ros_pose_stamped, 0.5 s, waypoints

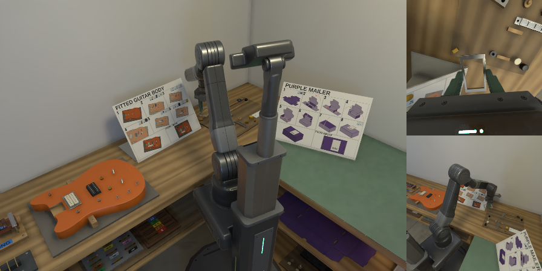R 565 -124 975, 0 0 -100, -76 -65 0, 49. Base. Camera -783 451 1869, 75 -31 -59, -40 -91 -4
pose: {position: {x: 0.5645, y: -0.1240, z: 0.9751}, orientation: {x: 0.908, y: -0.419, z: 0.003, w: 0.001}}
gripper: {position: 0.0488}
base: {forward: 0.0000, left: 0.0000, turn_left: 0.000}

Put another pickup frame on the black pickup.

pose: {position: {x: 0.4884, y: 0.0568, z: 0.9756}, orientation: {x: 0.962, y: -0.272, z: -0.001, w: -0.001}}
gripper: {position: 0.0388}
